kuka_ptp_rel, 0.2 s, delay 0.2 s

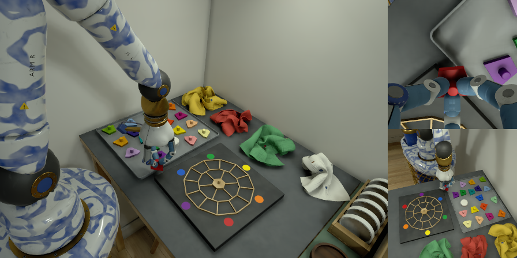R joints -5 11 -16 137 7 32 -20, 358 -52 60, 1 1 -100, 100 5 1, 7, tips 0 -12 145, 11 7 145, -8 4 144. Torso joints 482. Base. Camera -47 -406 611, 67 40 -62, 55 -83 6

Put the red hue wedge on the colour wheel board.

PTP_REL {A1 2.28, A2 1.64, A3 -3.42, A4 -1.84, A5 2.15, A6 0.73, A7 6.34}
GRIP(0.0)
